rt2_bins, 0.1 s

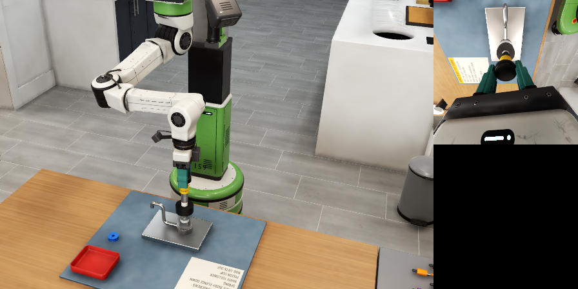R 816 237 229, 0 0 -100, -99 -17 0, 42. Base. Camera 1951 704 1078, -82 -27 -51, -32 95 2

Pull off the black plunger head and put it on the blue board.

0 128 128 131 128 128 128 168 128 128 128
